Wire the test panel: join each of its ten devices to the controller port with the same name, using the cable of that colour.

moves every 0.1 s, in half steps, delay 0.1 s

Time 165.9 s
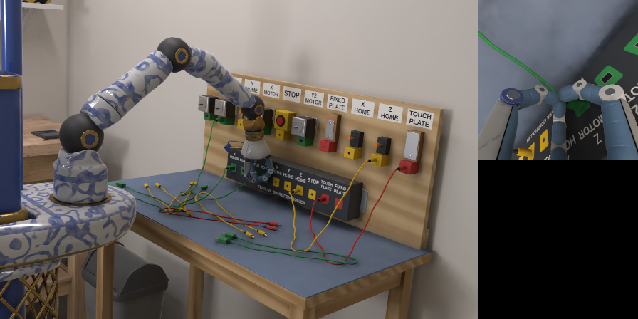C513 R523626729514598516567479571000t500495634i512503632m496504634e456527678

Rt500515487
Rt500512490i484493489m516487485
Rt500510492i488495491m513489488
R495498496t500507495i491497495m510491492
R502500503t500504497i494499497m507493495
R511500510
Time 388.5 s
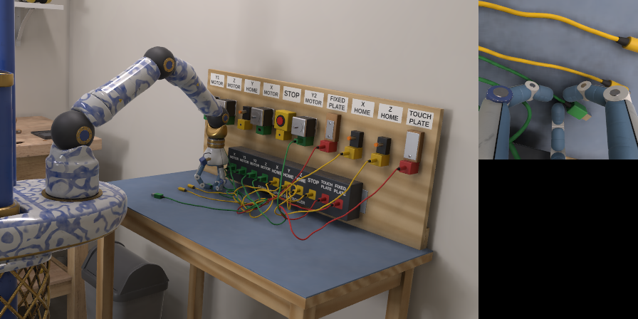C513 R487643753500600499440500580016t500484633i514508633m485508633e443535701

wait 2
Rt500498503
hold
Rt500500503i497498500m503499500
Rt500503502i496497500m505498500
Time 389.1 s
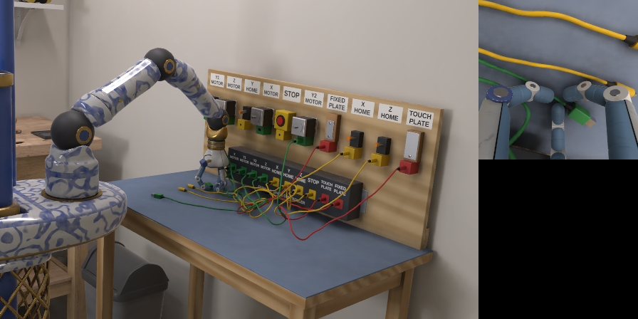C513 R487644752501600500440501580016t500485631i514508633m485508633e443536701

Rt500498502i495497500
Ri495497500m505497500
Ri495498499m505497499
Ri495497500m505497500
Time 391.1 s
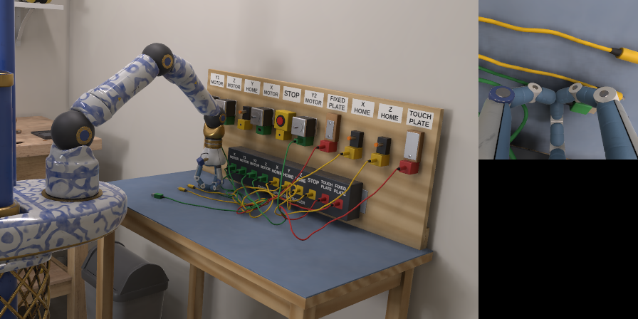C513 R484642749500600500440500580001t500488630i506501632m493502633e442533700

R466494467
R483496484i488496493
hold
Rt500504498
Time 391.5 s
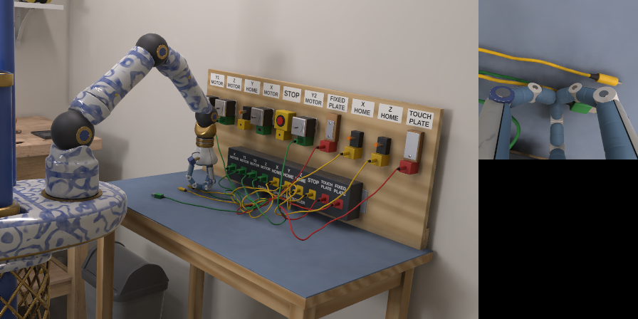C513 R478640744500600500440500580001t500488630i506501633m493502633e438526696

Rm512496492
hold
Ri488496492
hold
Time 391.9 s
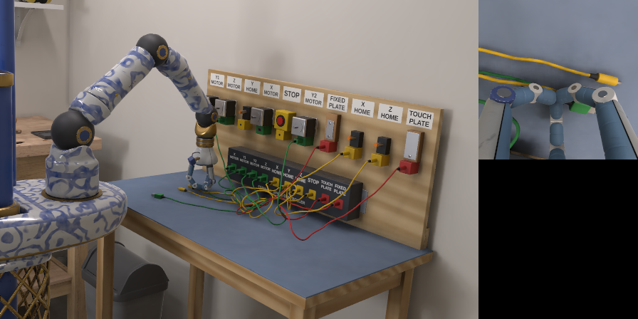C513 R478640744500600500440500580001t500489630i506500633m492501633e438526696

hold
R500492500
R500484500t500504498
R499480498
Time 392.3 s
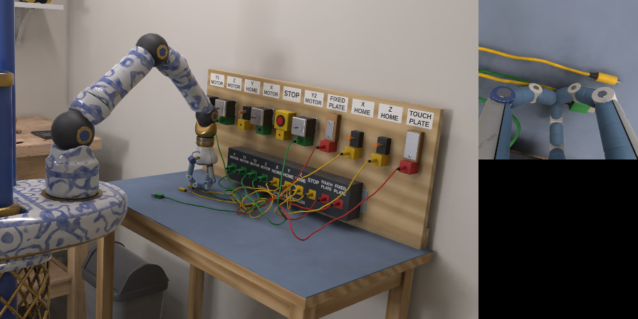C513 R478639744500600500440500580000t500489630i506500633m492501633e438526696

R500478500
R500472500m513496491
R500468500
R500462500
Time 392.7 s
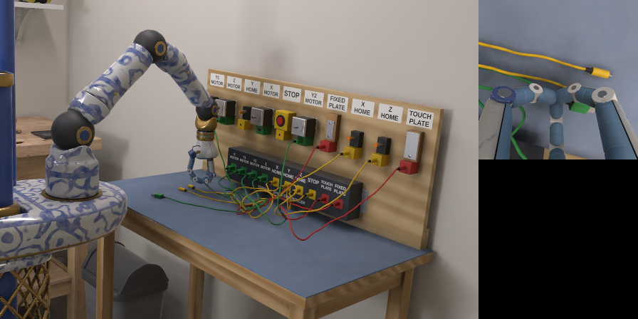C513 R478634744500600500440500580000t500489630i506500633m492501633e437524694

R500460500e484484493
R500464500
R500470500
R500484500
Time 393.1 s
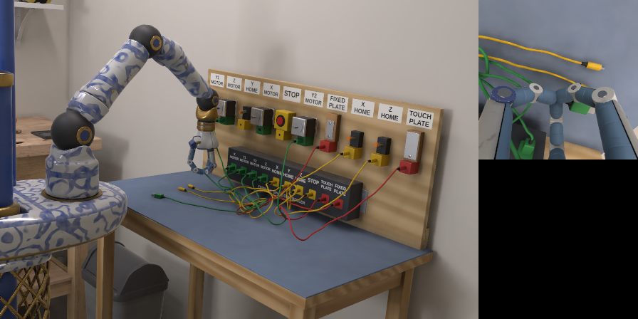C513 R478626744500600500440500580000t500489630i506500633m492501634e434520693

hold
hold
hold
hold
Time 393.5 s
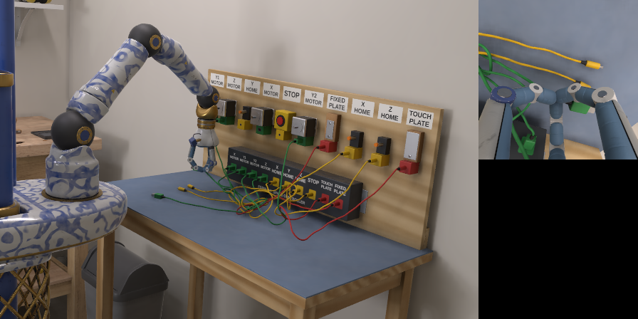C513 R478625744500600500440500580000t500489630i506500633m492501634e433520692

hold
hold
hold
R497486495
R493472488
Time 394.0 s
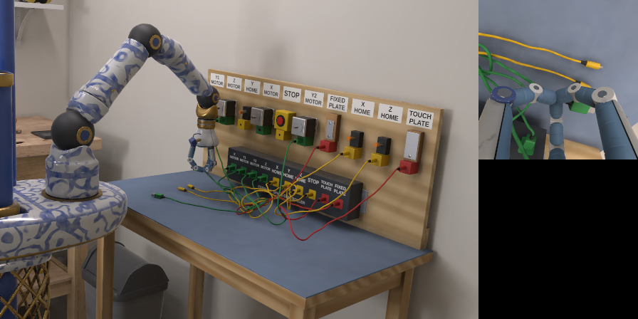C513 R478625744500600500440500580000t500489630i506500633m492501634e433520692

R490458480
R488448477
R489438474500504500500
R491432470501508502500
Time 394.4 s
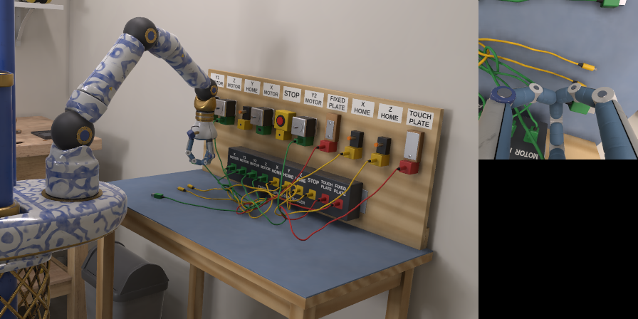C513 R477619741500600500440500580000t500489630i506500633m492501634e430514687

R496438474502522503500
R501446478502540503500
R505452481503552505500
R506452480506560506500
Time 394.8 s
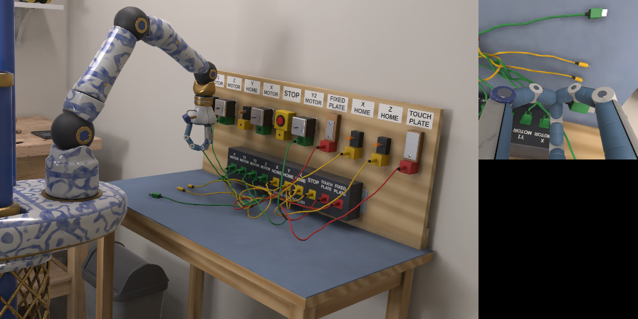C513 R475604735499600502454498589000t500489631i506500633m492501634e425508680

R509452480508566505500
R512452481508572505500
R515454482508574502500i487496491
R516456481507574500500
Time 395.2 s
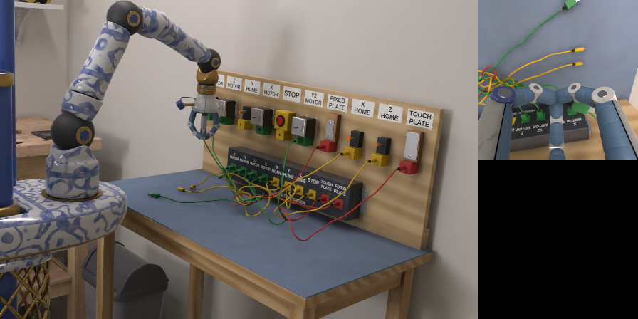C513 R477594731498600508502492600000t500489631i506500633m493501634e421505675

R520460478509572499500
R526468477509568499500
R532488476508562498500
R536508478505556497500
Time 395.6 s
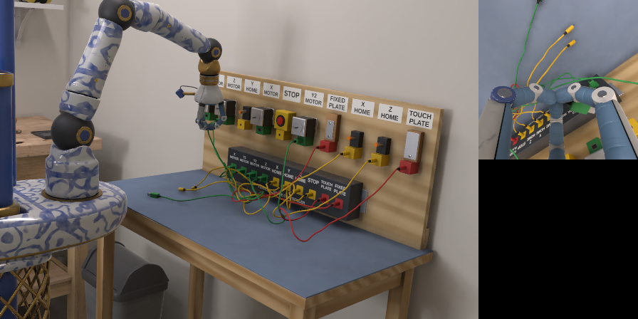C513 R481585727504599515552485584000t500489631i506500633m493501634e417502670

R539524488503542498500
R546530498503528498500
R551524513501514497500
R549512526
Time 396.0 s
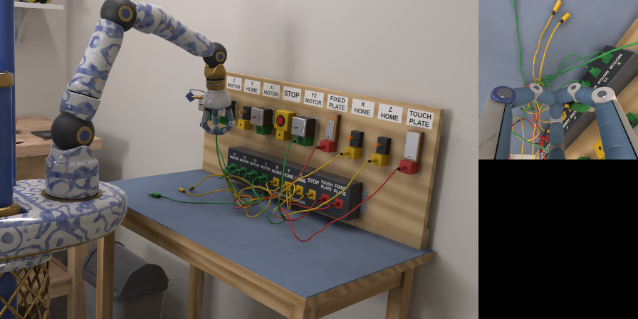C513 R490589724511598516576482562000t500489631i506500633m493501634e419503672

R539504530
R529498524502500499500
R515498512
R505498504
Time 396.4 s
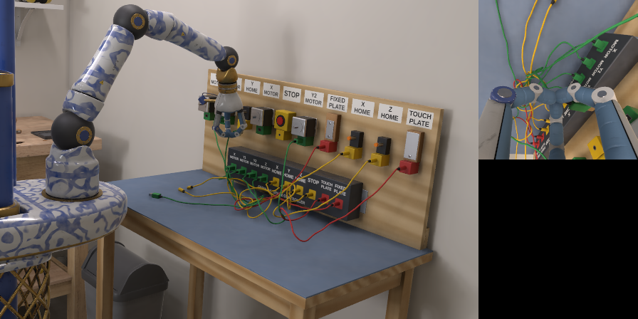C513 R499591729511598515577482561000t500489631i506500633m493501634e426508678

hold
hold
hold
hold
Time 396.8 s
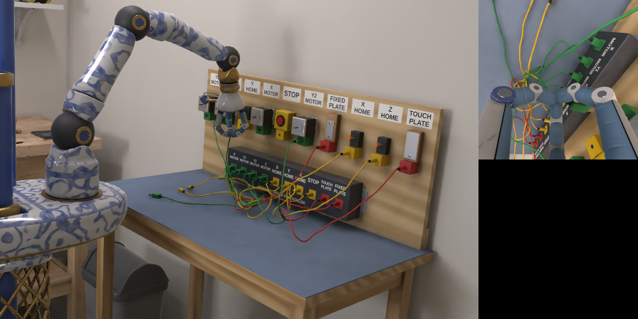C513 R500591730512598515577481561000t500489631i506500633m493501634e427508678

hold
hold
hold
hold
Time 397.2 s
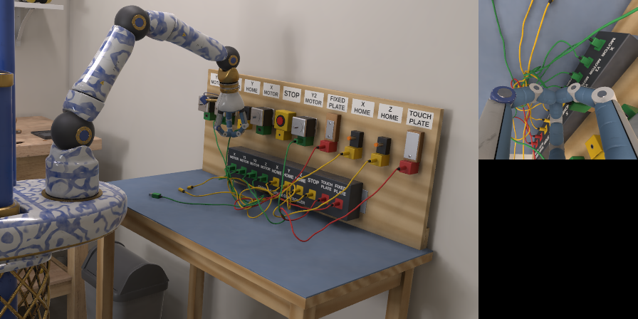C513 R500591730512598516577481561000t500489631i506500633m493501634e427508678

R515500512
R529500524499500498500
R542504533495500491500
R543502535491502482500
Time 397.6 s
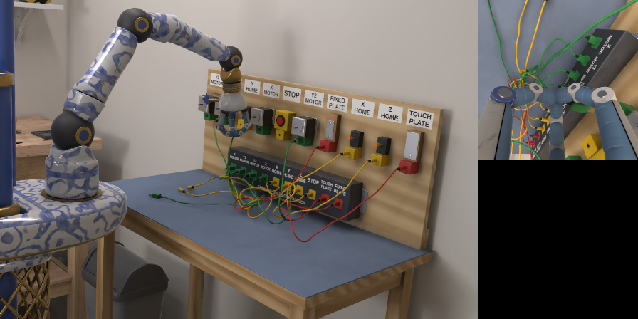C513 R503591732512598515577481561000t500489631i506500633m493501634e429510680

R535500530489504479500
R525500525490504480500
R513498513494502487500
hold
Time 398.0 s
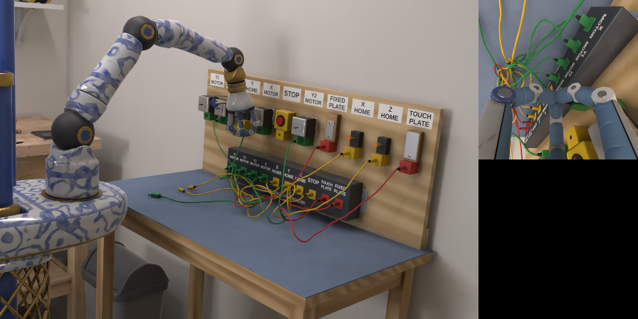C513 R511591739525597508576476561000t500489631i506500633m492501634e430515688

R500498500501500497500
hold
hold
hold
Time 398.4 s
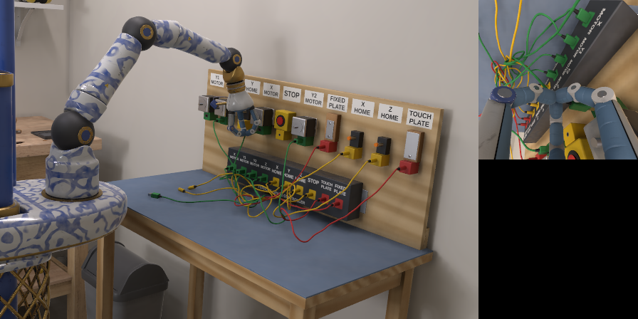C513 R511591739528596507575474561000t500489631i506500633m492501634e430515688

hold
R501500497
R501502497
hold
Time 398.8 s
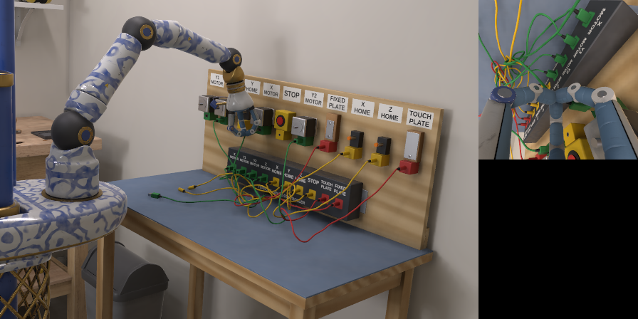C513 R512591739528596507575474561000t500489631i506500633m492501634e430515688

hold
hold
hold
hold
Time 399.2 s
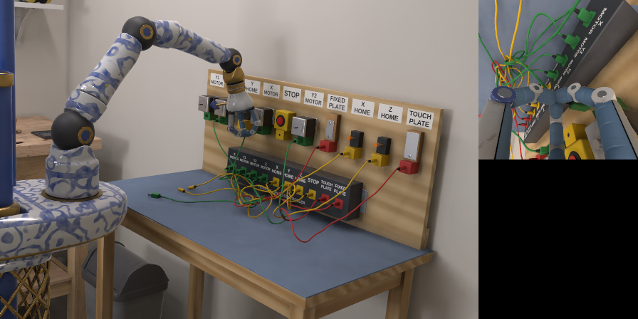C513 R512591739528596507575474561000t500489631i506500633m492501634e430515688

hold
hold
R499498498495502496500
R499496498490504492500
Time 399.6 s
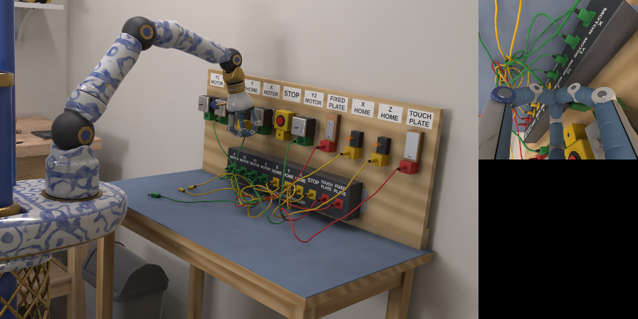C513 R512591739528596507575474561000t500489631i506500633m492501634e430515688

R498496501488506491500
R499498503486504490500
R498498501486504490500
R498498501489504490500
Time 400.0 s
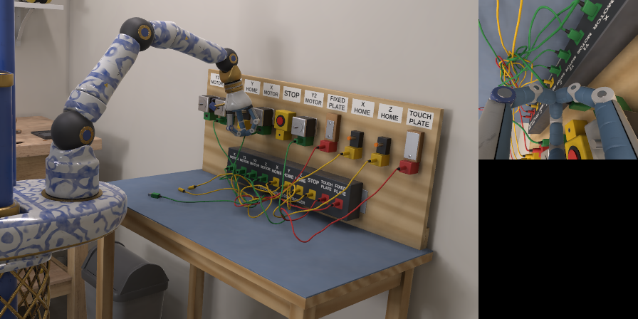C513 R512591739534594498575474560000t500489631i506500634m492501634e427516692

R498498501493504493500
hold
hold
hold
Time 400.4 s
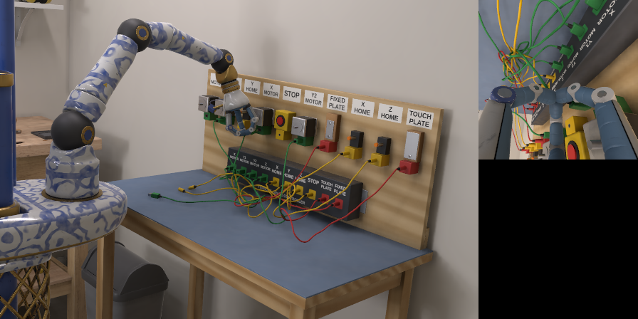C513 R511590739538592492576474560000t500489631i506500634m492501634e425517694

hold
hold
hold
R505500497510496508500
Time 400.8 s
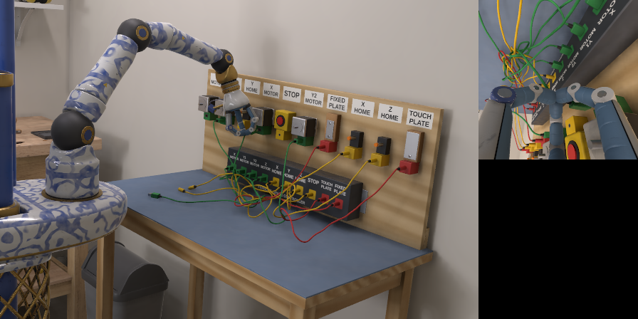C513 R511590739538592492576474560000t500489631i506500634m492501634e425517694

R507502496519494516500
R506502494524492520500
R502502496523492519500
R502500499515496512500
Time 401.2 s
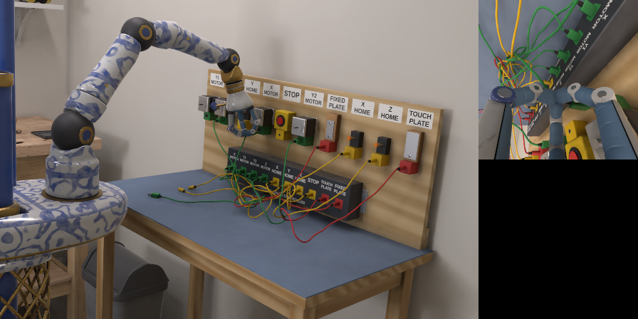C513 R512591738529595504576474560000t500489631i506500634m492501634e429515689

hold
hold
hold
hold
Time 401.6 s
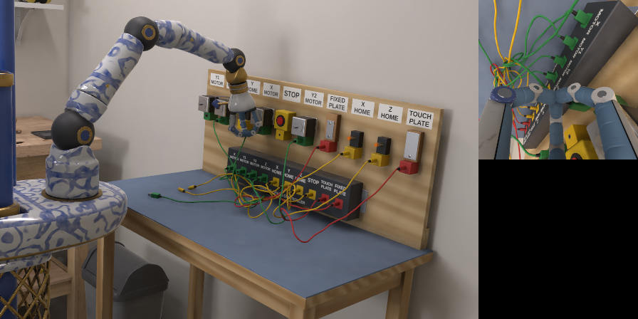C513 R512591739524596511576474560000t500489631i506500634m492501634e431515687

hold
hold
R500498504
R502498508
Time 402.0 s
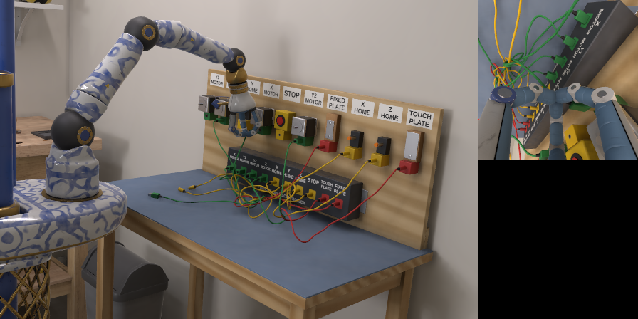C513 R512591739524596510576474560000t500489631i506500634m492501634e431515687

R505498509
R507496507
R506500506
R507502503
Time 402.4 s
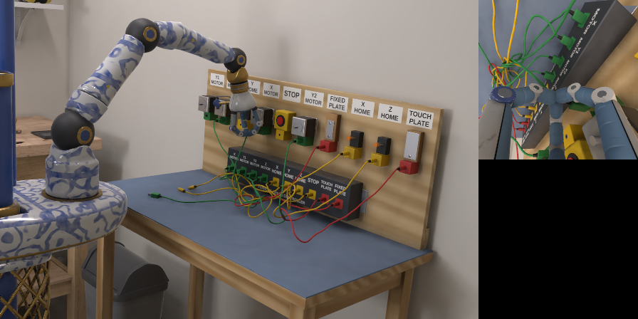C513 R513591740524596510576475560000t500489631i506500634m492501634e432516688

R506502501
R506500501
R504500502
R503498505499498498500
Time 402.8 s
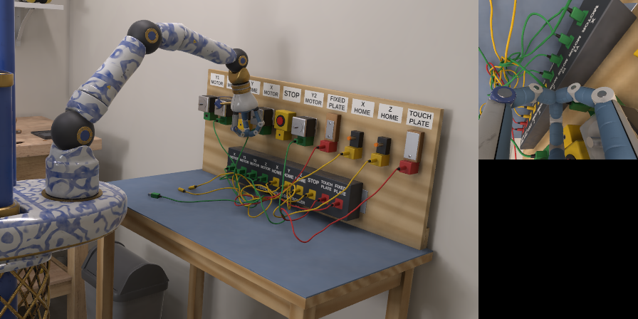C513 R514591741524596510576474560000t500489631i506500634m492501634e434517689

R501496506496492490500
R499492510493488485500
R497490511491486482500
R497492511492486479500
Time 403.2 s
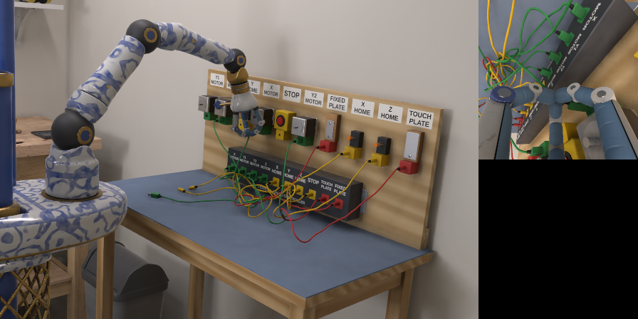C513 R515591741529595509572472564001t500488631i506499633m492500633e432517689

R497492511492486479500
R497490511493486481500t500506497
R499494510497490488500
R501498509501496497500
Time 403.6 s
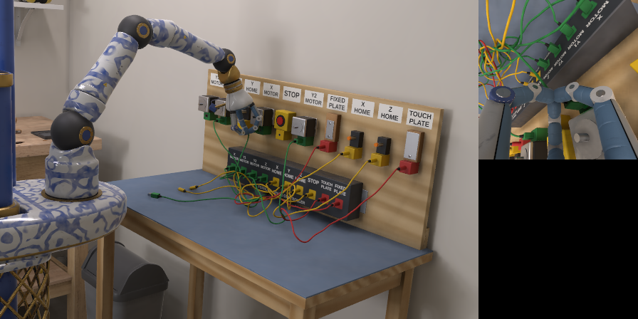C513 R514589742541591507561467572002t500487632i506497633m492498633e426514690

R504500507509494511500
R506502506518488522500
R507500503524486527500
R505498504522488529500e541508475
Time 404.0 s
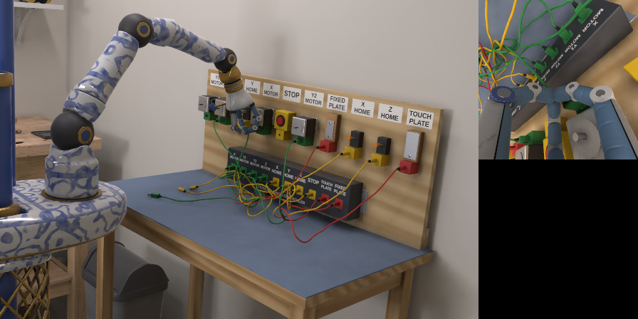C513 R514589743535593514559466574003t500487632i506497633m492498633e429513686

R504498507516492518500
R502500508507496507500
hold
hold
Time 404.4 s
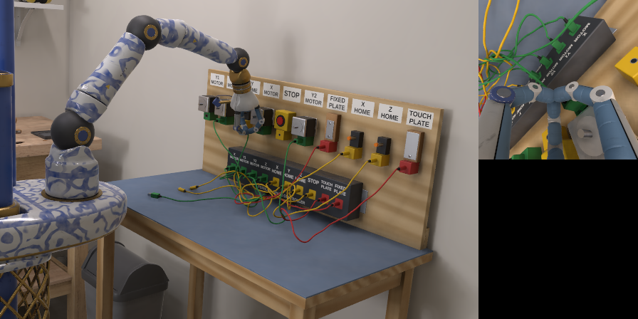C513 R514589743522594526559466573003t500487632i506497633m492498633e434514682

hold
R500502507500512500500
R497506511500526500500
R496506512502532499500
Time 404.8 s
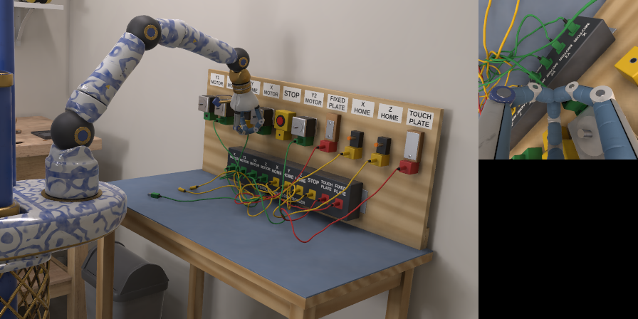C513 R513589743522594525562466571002t500487632i506497633m492498633e434514683

R496506512502532499500
R499504510500522500500
R504502510
R506498506499498498500
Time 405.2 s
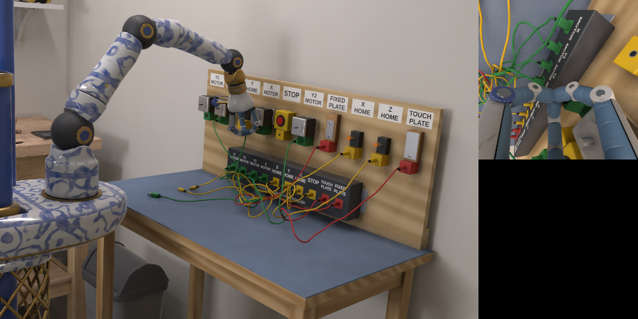C513 R512591744527594521575466557002t500487632i506497633m492498633e431514686

R509494504500490500500
R511492503502482499500
R513492499502474499500
R512492500500474500500
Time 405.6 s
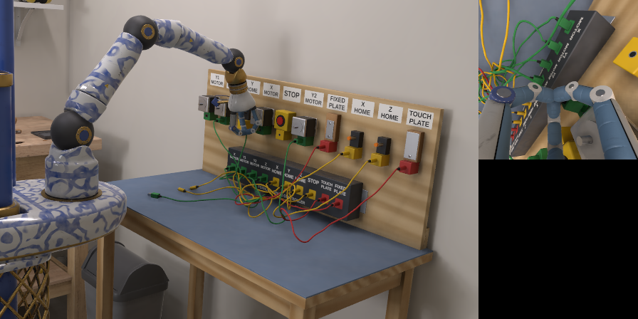C513 R512590744526594521572466560003t500487632i506496633m492497632e432514685

R510494501500476500500
R508496505
hold
R502500508500498500500
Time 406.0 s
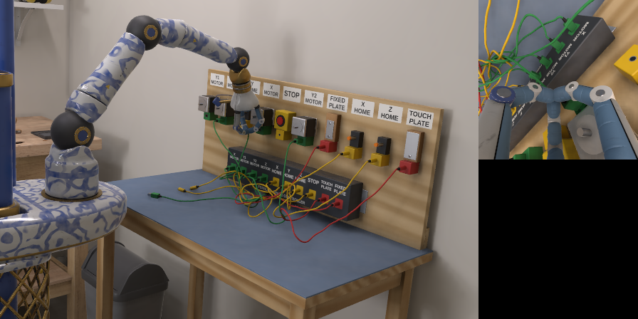C513 R514589743522594526561466572003t500487632i506496633m492497632e434514683

hold
hold
R499502503498510501500
R496502500498520504500
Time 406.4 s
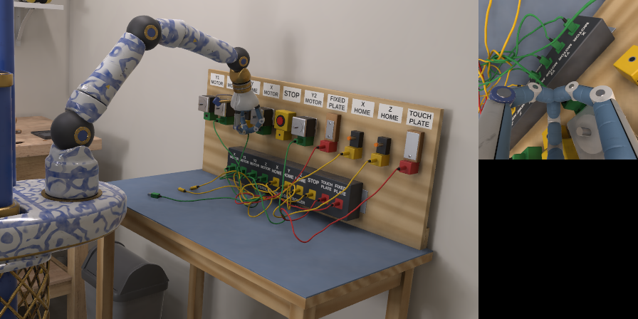C513 R514588743522594526560466572003t500487632i506496633m492497632e434514683

R491502496494524506500
R489504490493526507500
R489504486493524507500t500506496m514498492
R489504486496516505500i486498491
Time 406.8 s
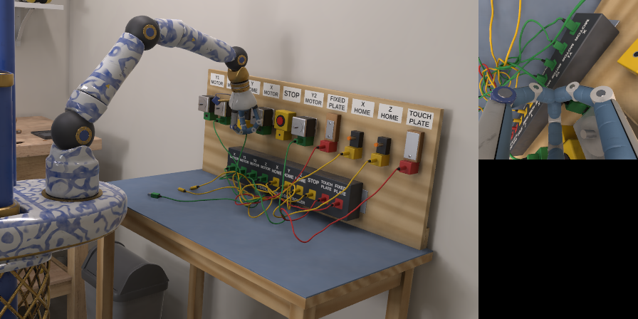C513 R512589742522595520570470564001t500488632i506497633m492499633e432514685

R490502487498508504500
R493502493
R496500498
hold
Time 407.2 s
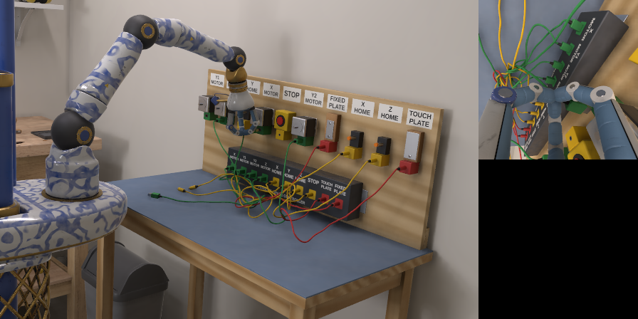C513 R510590739520597515578474557001t500488633i506498634m493499633e431514685

hold
hold
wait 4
R503498512
R506498525
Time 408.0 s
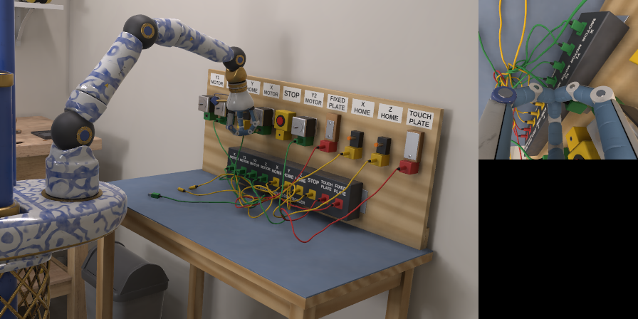C513 R510590739520597515578475557001t500489633i506498634m493499633e431514685

R506500522
R506500510
R507498503
R507502503
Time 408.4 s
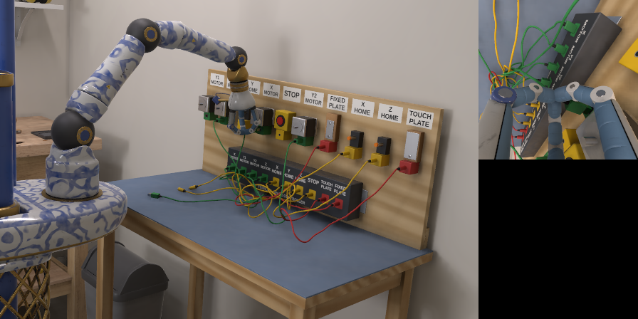C513 R511590743520597515578475558001t500488633i506498634m493499633e433516687

R507504503
R506502501
R506498501
R505498504501498497500
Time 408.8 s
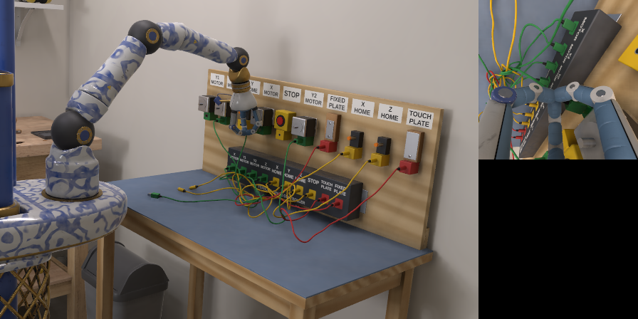C513 R512591743520597515578475557001t500488633i506498634m493499633e434517688

R507496503502490496500t500506495
R507494503504482495500
R507492500506478494500
R507492500506476494500
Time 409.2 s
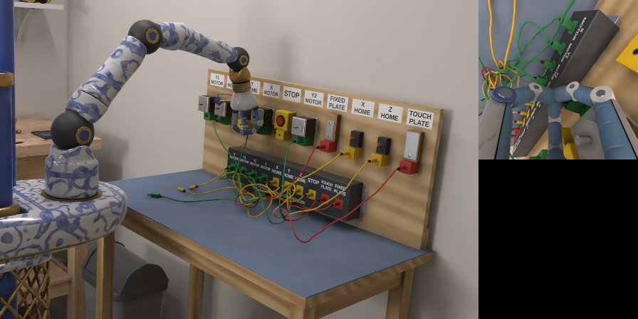C513 R513590744521596518573472562001t500488633i507497634m493498633e434517687

R506492501506476494500
R506492501506478494500
R503494501505486497500
hold
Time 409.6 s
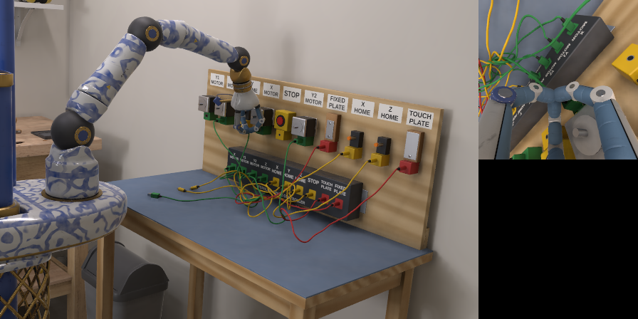C513 R514588744522594525560467572002t500488633i507497634m493498633e435515683

hold
hold
R506500506500514500500t500509493i482496487m517496488
R511500510500526500500t500516487i474492475m525491477
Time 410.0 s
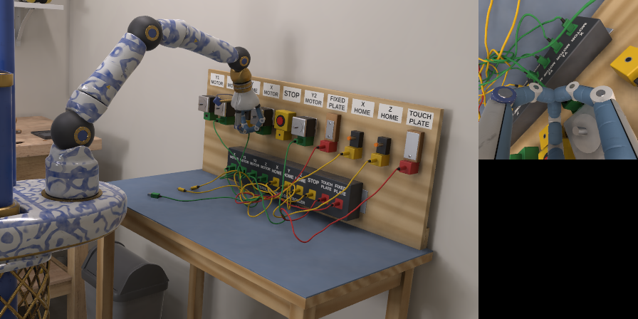C513 R514588744521594527559466573002t500488633i507497634m493498633e435514682

R513500513500520500500t500523478i467488460m532488462
R516500514t500524478m532488462
R519504516
R523508521
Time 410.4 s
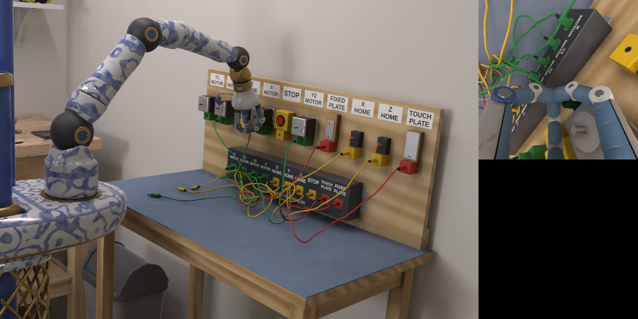C513 R515588745524594524568466566001t500488633i506496633m493497632e435516685

R520506525m532488462
R519498523
R522496524
R524492523
